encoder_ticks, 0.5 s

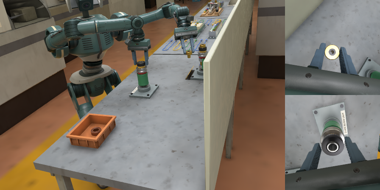R joints 109 -3 -99 72 -68 87 128, 446 89 172, -1 0 -100, -82 -57 1, 54. L joints 111 53 -104 85 -79 57 1, 617 269 220, 53 -30 -79, -50 -87 0, 31. Torso joints 367. Base. Camera 1579 -593 617, -78 46 -43, 55 83 -11
3292,2013,918,2869,1274,3034,3507,54,3309,2656,869,3014,1153,2693,2055,31,367,0,0,2048

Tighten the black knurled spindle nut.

3250,2018,974,2867,1218,3075,2864,54,3309,2656,869,3014,1153,2693,2055,0,367,0,0,2048
